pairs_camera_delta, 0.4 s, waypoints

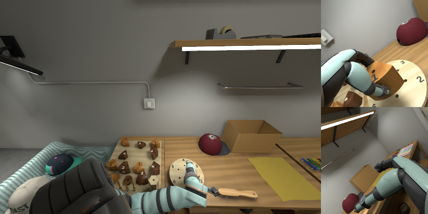R 426 432 159, -25 -45 86, 97 -19 18, 81, tips 13 -10 103, 18 89 104, 3 90 105. L 163 350 567, 20 68 70, 6 71 -71, 52, tips 13 -5 105, 17 -70 105, 3 -70 105. Base. Head 46 28. Camera 1537, -1 -88 -48

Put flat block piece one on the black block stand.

R: position x=-1 y=-1 z=+1 thumb thumb_x=+0 thumb_y=+0 thumb_z=+0 index index_x=+0 index_y=+0 index_z=+0 | L: position x=-1 y=+45 z=+25 rotation rx=-0.6 ry=+0.3 rz=+0.0 grip=-15 thumb thumb_x=+0 thumb_y=-18 thumb_z=-2 index index_x=+0 index_y=+10 index_z=-1 middle middle_x=+0 middle_y=+5 middle_z=-1 | base forward=+0 left=+0 turn_left=+0.0 | head pan=-0.1 tilt=+0.0
